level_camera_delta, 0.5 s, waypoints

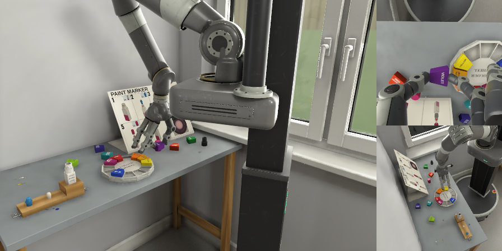R -119 447 1135, -6 100 3, -74 -3 -67, 36, tips 0 -32 176, 30 107 171, 0 28 178, -30 100 174. Camera 541, 0 31 95, 100 -1 0

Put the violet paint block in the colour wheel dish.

R397499447497529501486t500510497i500501500m500485496r500495501
